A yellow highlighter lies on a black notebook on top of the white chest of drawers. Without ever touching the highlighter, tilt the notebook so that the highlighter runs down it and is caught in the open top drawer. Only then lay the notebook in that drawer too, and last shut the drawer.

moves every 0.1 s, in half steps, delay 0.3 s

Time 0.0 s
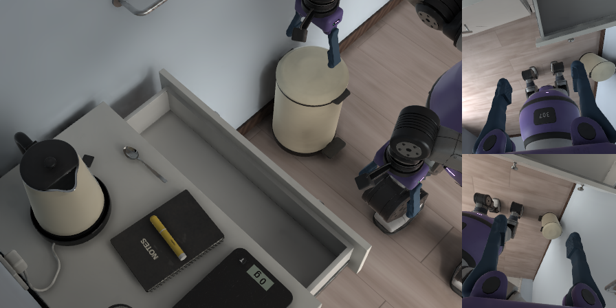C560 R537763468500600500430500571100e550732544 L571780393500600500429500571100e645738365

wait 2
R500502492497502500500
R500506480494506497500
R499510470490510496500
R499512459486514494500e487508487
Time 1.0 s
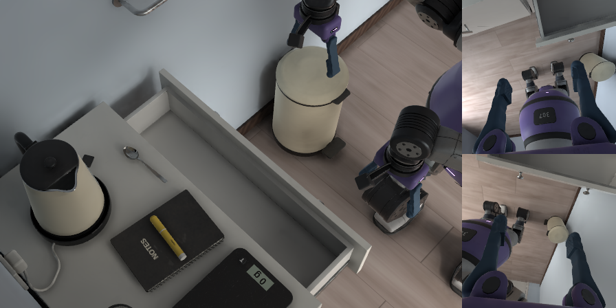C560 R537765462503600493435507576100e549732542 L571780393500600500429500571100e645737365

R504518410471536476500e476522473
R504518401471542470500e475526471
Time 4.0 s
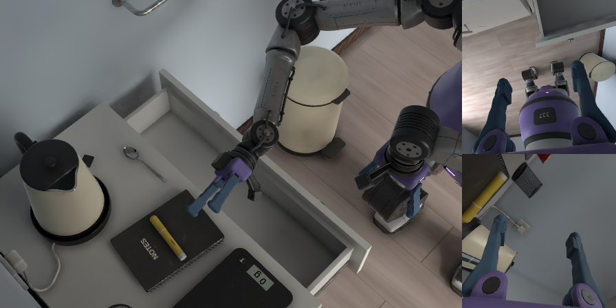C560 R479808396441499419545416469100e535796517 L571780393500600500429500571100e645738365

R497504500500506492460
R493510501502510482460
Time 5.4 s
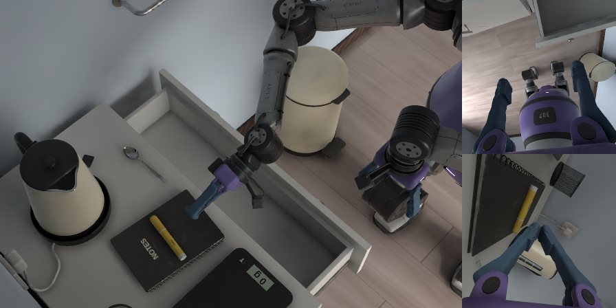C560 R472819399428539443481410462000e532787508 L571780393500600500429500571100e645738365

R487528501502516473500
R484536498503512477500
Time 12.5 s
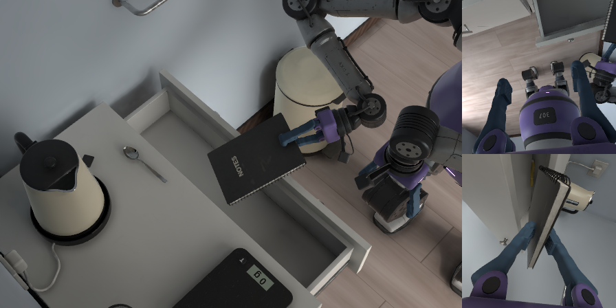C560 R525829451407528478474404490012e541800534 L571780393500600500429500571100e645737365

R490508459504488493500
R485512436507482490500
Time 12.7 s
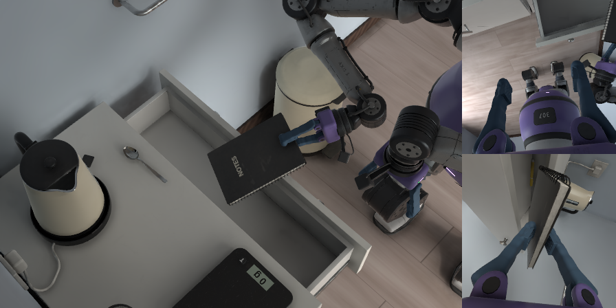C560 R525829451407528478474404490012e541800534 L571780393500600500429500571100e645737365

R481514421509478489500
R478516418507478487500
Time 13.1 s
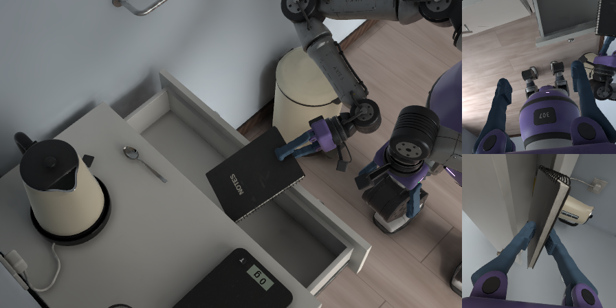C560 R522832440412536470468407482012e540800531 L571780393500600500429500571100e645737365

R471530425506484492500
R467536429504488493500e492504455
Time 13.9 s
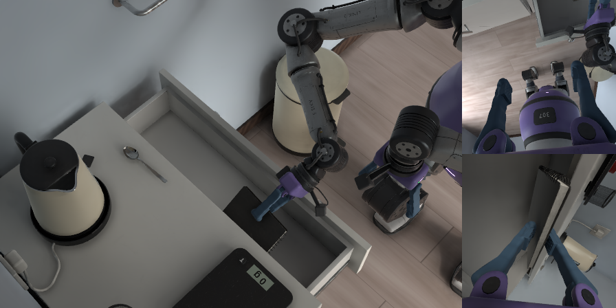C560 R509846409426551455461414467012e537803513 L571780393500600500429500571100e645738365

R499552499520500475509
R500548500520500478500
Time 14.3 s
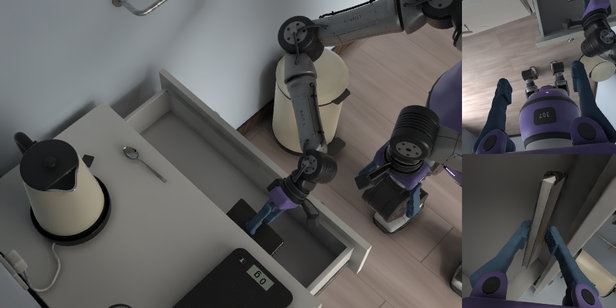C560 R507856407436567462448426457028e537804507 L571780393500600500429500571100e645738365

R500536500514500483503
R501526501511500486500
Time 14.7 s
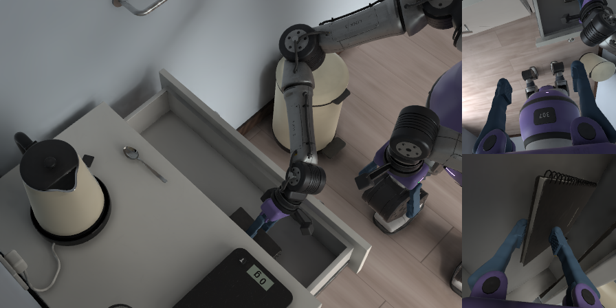C560 R507867407448581472437441449041e537804501 L571780393500600500429500571100e645738365

R518502516510500487500
R513502513509500492500e496488499
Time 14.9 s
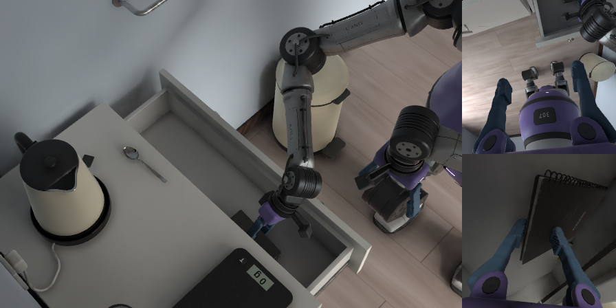C560 R507869407452584475435447446046e538805499 L571780393500600500429500571100e645738365

hold
hold
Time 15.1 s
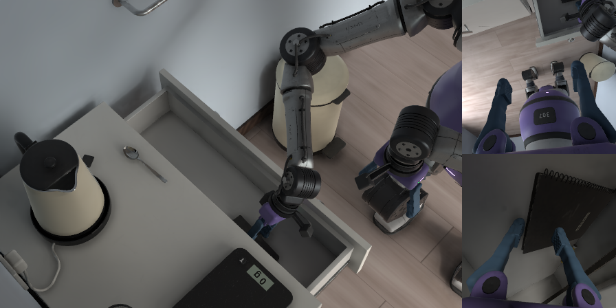C560 R509870409456587478433451444048e538804499 L571780393500600500429500571100e645738365

R500500500
R500496500
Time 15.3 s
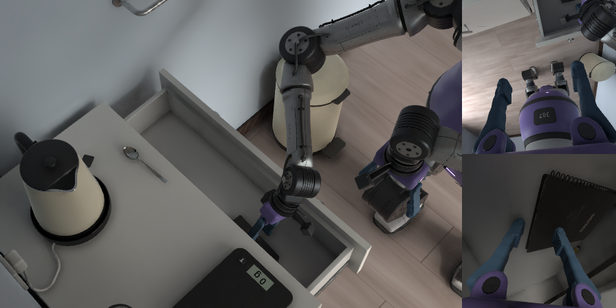C560 R510870410458589480431455443048e537803499 L571780393500600500429500571100e645738365

R504478504
R508454509499500501492
R511428517497504503500
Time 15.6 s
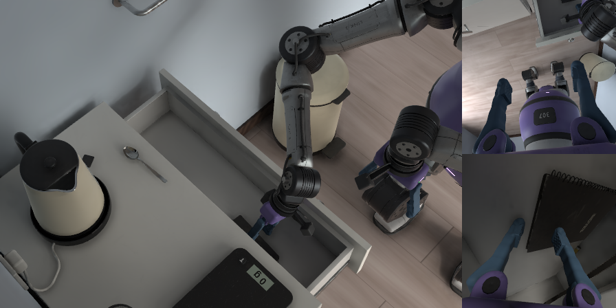C560 R510870410458589480431455443048e537803499 L571780393500600500429500571100e645738365

R514410526496510507469
R515406535493516513500
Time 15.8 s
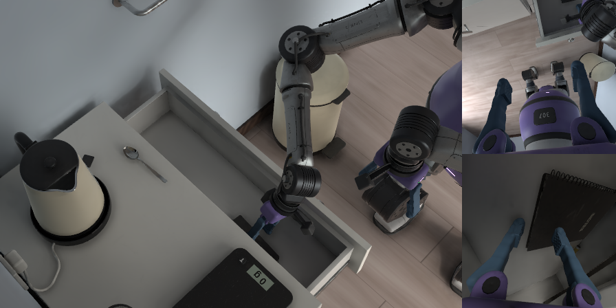C560 R511868410458589480431455443048e537802499 L571780393500600500429500571100e645738365

R517410545490520518474
R519426557487524521500
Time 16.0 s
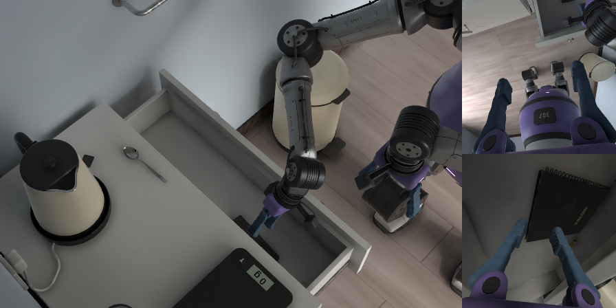C560 R512861412457588480431453444040e536800502 L571780393500600500429500571100e645738365

R525442565486526522500
R532462578487526524500
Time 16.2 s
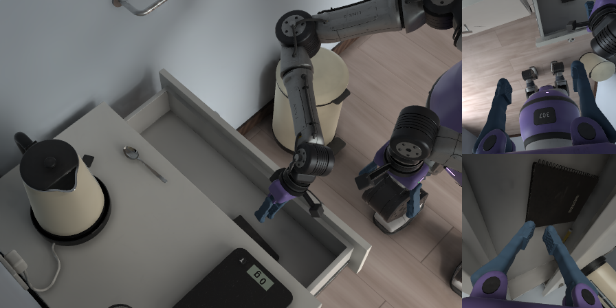C560 R514850416451585480431448450016e534796506 L571780393500600500429499571100e645738365

R536480588487526524500e507498552
R537496589487526524500e508502548
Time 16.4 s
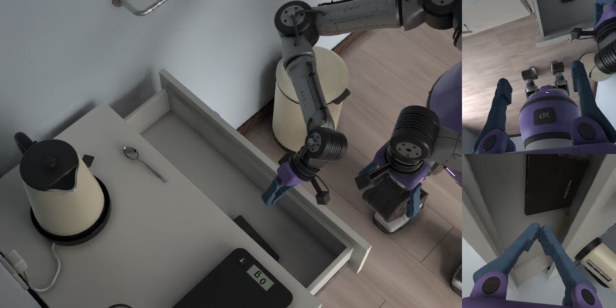C560 R516841422443580480431440459000e534794512 L571780393500600500429499571100e645738365

R536506585488526523500
R529514567490522518500
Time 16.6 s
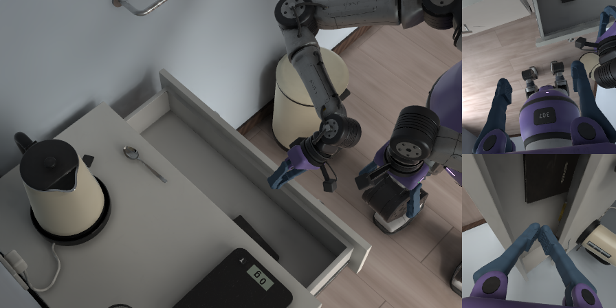C560 R520837430434573482433432468000e534794517 L571780393500600500429499571100e645738365

R521518544493516513500
R510514521496510507500
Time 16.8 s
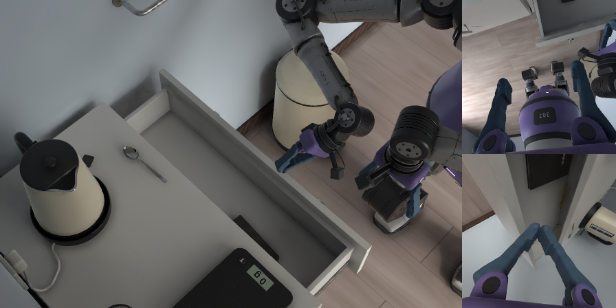C560 R524836440427566484437425478000e535794523 L571780393500600500429500571100e645738365

hold
hold
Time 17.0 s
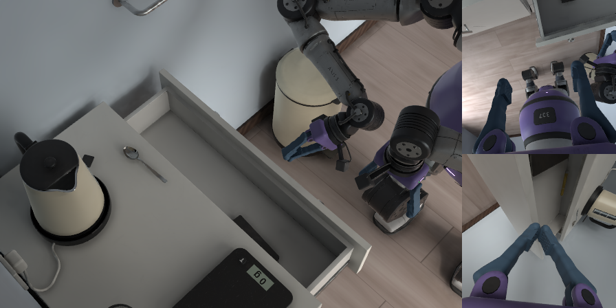C560 R527837448421560488441420487000e537796526 L571780393500600500429500571100e645738365

hold
R497520503500502503500
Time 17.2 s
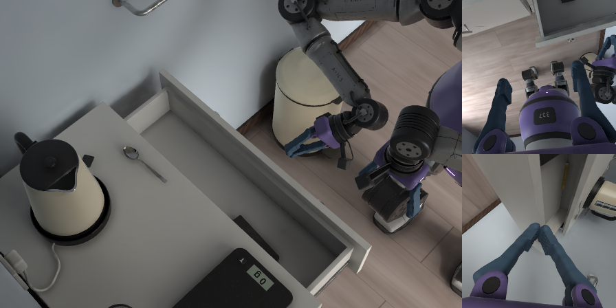C560 R529838450419557490443418491000e538797527 L571780393500600500429500571100e645738365

R493540507499504504500
R490558507497506506500
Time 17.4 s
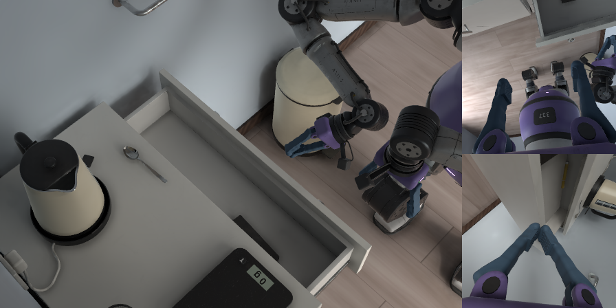C560 R529839450419557490443418491000e538797527 L571780393500600500429500571100e645738365

R484562501496508507500
R477548488
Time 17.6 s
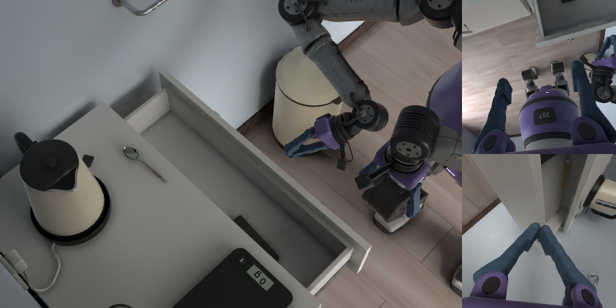C560 R528840450418556491444417491000e538798526 L571780393500600500429500571100e645738365

R469528477
R464512466
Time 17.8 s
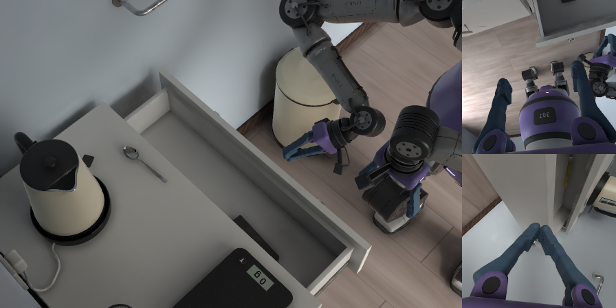C560 R527846451417555492446416493000e539801526 L571780393500600500429500571100e645738365

R457504459e492496472
R441502443e489494460
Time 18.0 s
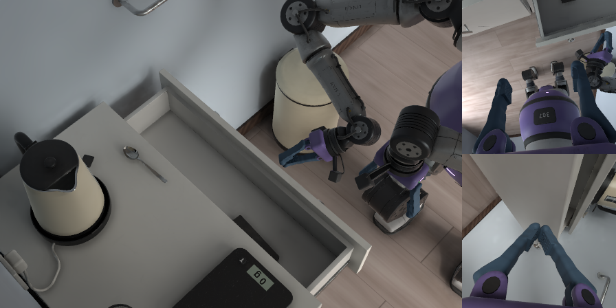C560 R525852450415553494447415496000e540804525 L571780393500600500429500571100e645738365

R433500434e492498455
R430500429e495500449
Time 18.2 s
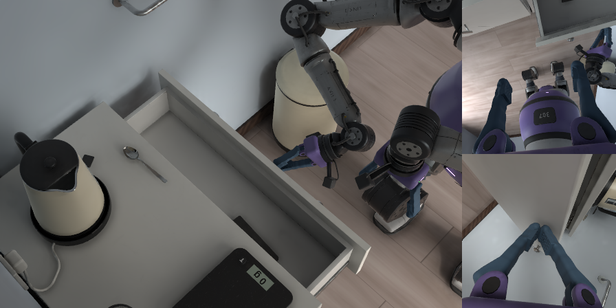C560 R521853447415553494447415496000e539804523 L571780393500600500429500571100e645738365

R430500429e496500445
R433500432e498500446
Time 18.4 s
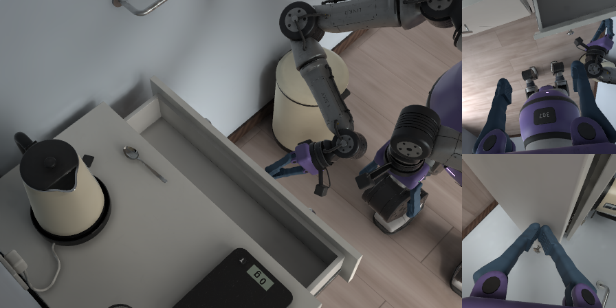C560 R515854441415553494447415496000e538804518 L571780393500600500429500571100e645738365

R438500437e499500448
R447498446e500498455
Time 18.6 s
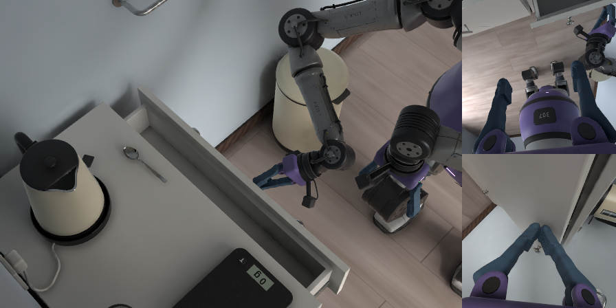C560 R507854434415553494447415496000e538804513 L571780393500600500429500571100e645737365

R455498454
R465498464
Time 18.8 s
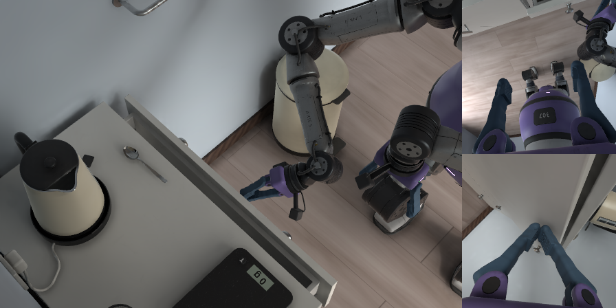C560 R499854426415553494447415496000e537804506 L571780393500600500429500571100e645738365

R473500473
R482500481
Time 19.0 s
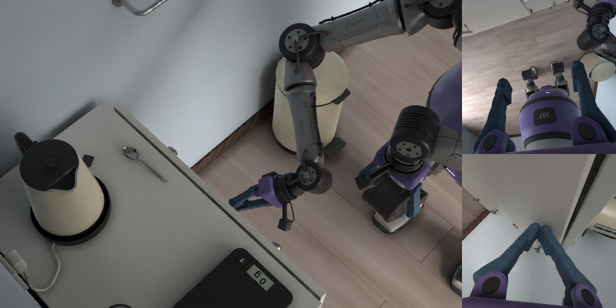C560 R493854420416553494447415496000e537804501 L571780393500600500429500571100e645738365

R487500487
hold
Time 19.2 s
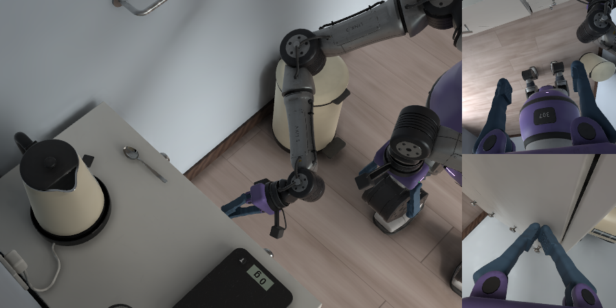C560 R489854416415553494447415496000e538804497 L571780393500600500429500571100e645738365

R494500494
hold
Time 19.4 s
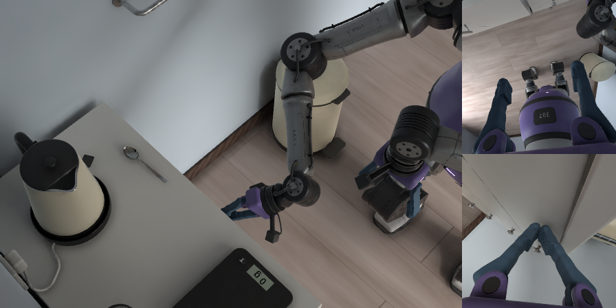C560 R487854414415553494447415496000e538804494 L571780393500600500429500571100e645738365

hold
hold
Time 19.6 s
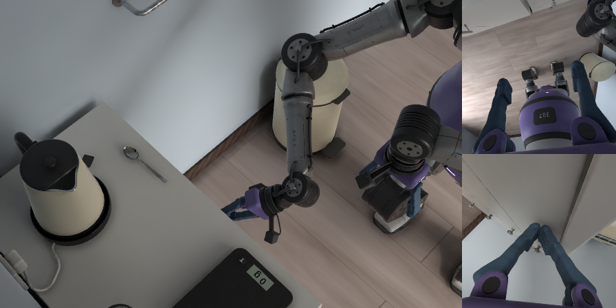C560 R487854414415553494447415496000e538804494 L571780393500600500429500571100e645738365

hold
hold
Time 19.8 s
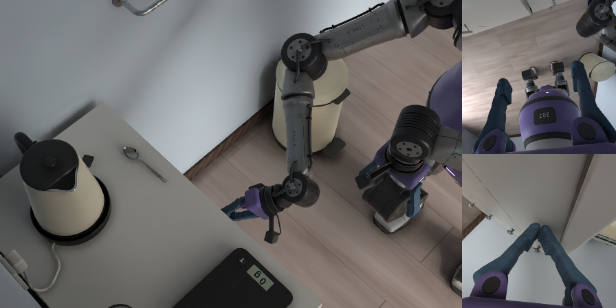C560 R487854414415553494447415496000e538804494 L571780393500600500429500571100e645738365

hold
hold
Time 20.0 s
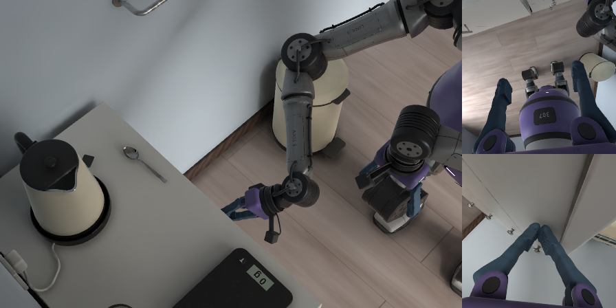C560 R487854414415553494447415496000e538804494 L571780393500600500429500571100e645738365

R511496511500500500510
R531490529500500500540
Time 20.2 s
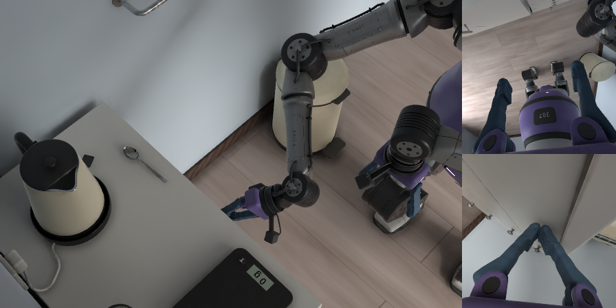C560 R487854414415553494447415496000e538804494 L571780393500600500429500571100e645738365

R552484553500500500540
R563476564500500500540e491486565
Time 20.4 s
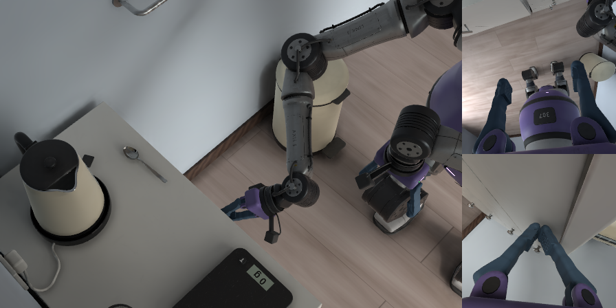C560 R487854414415553494447415496000e538804494 L571780393500600500429500571100e645738365

R564470566500500500540e492482561
R559464560500500500540
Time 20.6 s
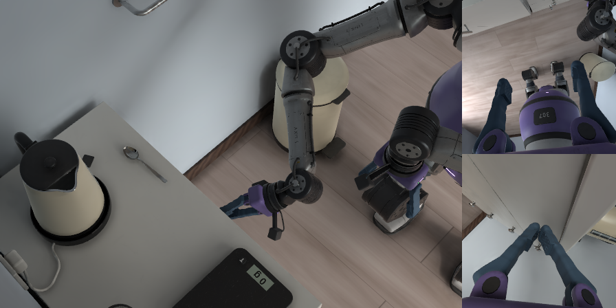C560 R490853416416553494447415495007e538804498 L571780393500600500429500571100e645738365

R546468547500502500538
R532476533
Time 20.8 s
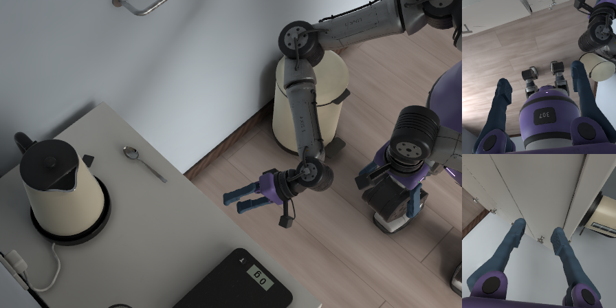C560 R497850423416553493447415496047e537803505 L571780393500600500429500571100e645738365

R517488517
hold
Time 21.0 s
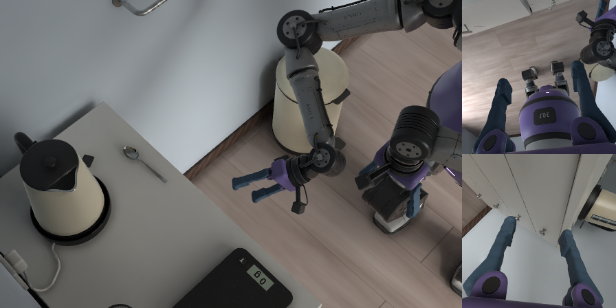C560 R504846430416553492447415496087e536801511 L571780393500600500429499571100e645737365

hold
hold
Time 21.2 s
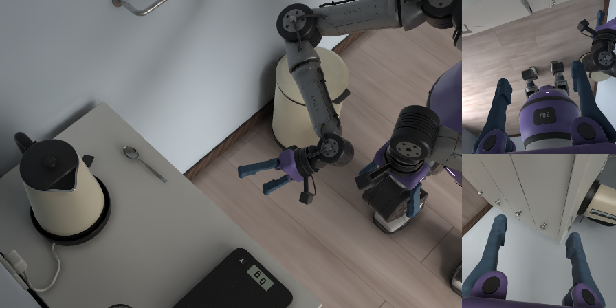C560 R507843433415553493447415496099e536800514 L571780393500600500429500571100e645738365

hold
R500500500
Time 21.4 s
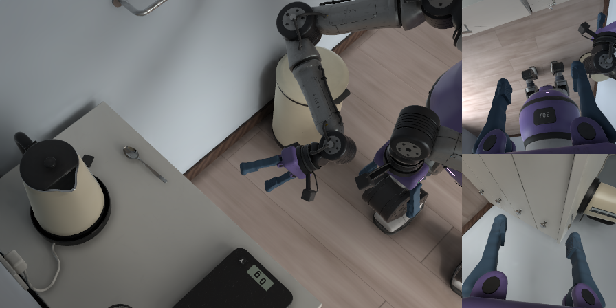C560 R508843434415553493447415496099e536800515 L571780393500600500429500571100e645737365

hold
hold
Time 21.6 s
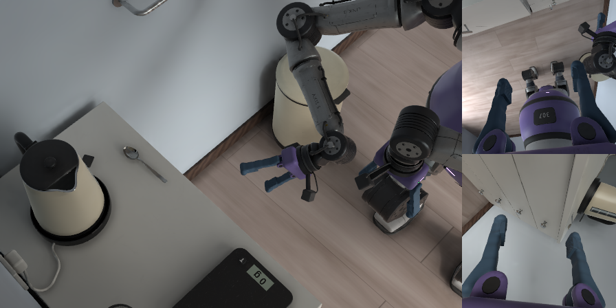C560 R508843434415553493447415496099e536800515 L571780393500600500429500571100e645737365

hold
hold
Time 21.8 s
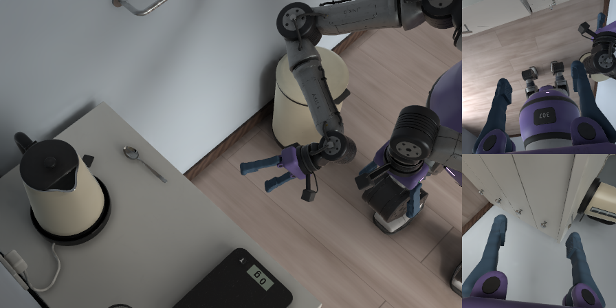C560 R508843434415553493447415496099e536800515 L571780393500600500429500571100e645737365

hold
hold
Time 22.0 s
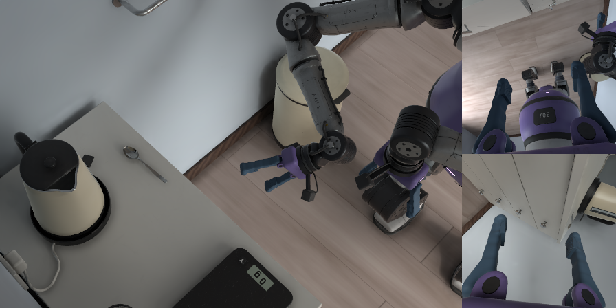C560 R508843434415553493447415496099e536800515 L571780393500600500429500571100e645737365

done
